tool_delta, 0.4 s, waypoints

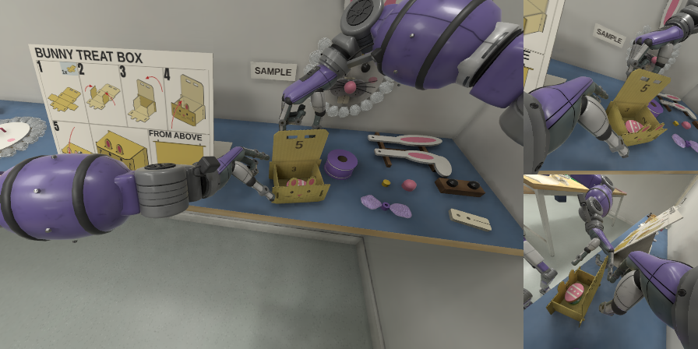R 85 273 362, 2 97 -24, -100 0 -7, 30, tips 15 16 125, 15 78 126, 6 43 75, -10 40 66. L 13 335 293, 82 58 6, 7 0 -100, 72, tips 15 12 123, 16 -106 124, 6 -44 74, -10 -40 66. Base. Head 1 49. Camera 399, 0 75 66, 100 0 0

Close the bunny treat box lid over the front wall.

R500500500500500500501t500500500i501499500m500500499r500500500 L500499531499501500500t500500500i500500500m500500500r500501500 B500500500
